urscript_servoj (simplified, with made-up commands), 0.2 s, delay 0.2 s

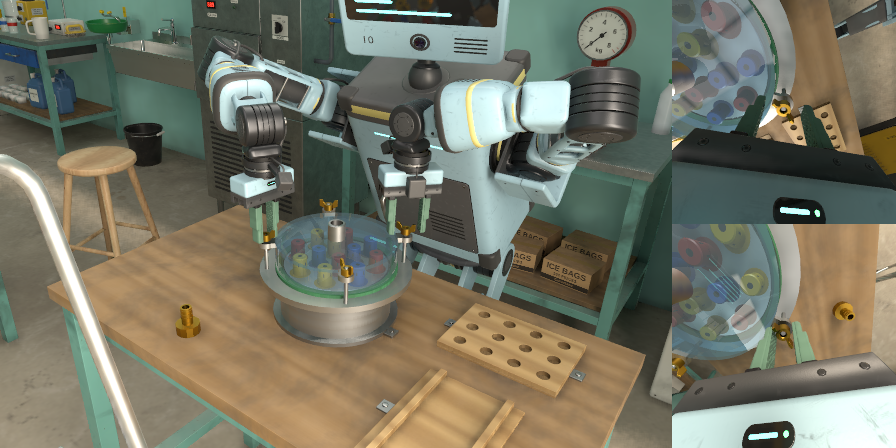R joints 143 21 -111 91 -64 79 159, 514 -85 1029, 0 0 -100, 99 -11 0, 23. L joints 152 32 -106 133 -64 73 142, 322 104 1030, 0 -1 -100, -76 65 -1, 51. Torso joints 412. Base. Camera 1208 618 1522, -71 -55 -43, -62 79 1
right: servoj([2.4997, 0.3652, -1.9459, 1.5917, -1.1250, 1.3835, 2.7793])
right: rq_move(201)
left: servoj([2.6494, 0.5632, -1.8492, 2.3131, -1.1222, 1.2779, 2.4718])
left: rq_move(138)
set_torso([0.412])
set_base([0.000, 0.000, 0.0000])

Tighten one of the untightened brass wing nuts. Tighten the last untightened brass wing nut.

right: servoj([2.5024, 0.3648, -1.9492, 1.5857, -1.1186, 1.3837, 2.8150])
right: rq_move(131)
